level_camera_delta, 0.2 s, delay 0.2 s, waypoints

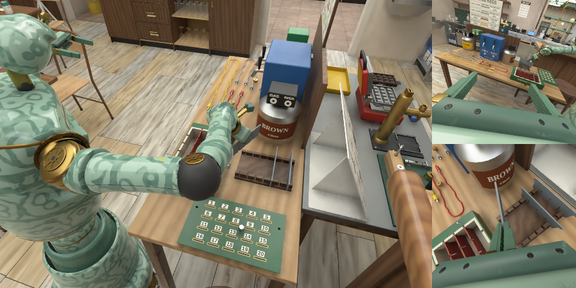R 102 625 676, 39 81 42, 74 0 -68, 3. L -543 438 1017, 97 21 -7, -7 1 -100, 110. Base. Camera 769, 0 69 72, 100 0 0

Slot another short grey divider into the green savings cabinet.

R458501527500536500497 L500500500 B500500500
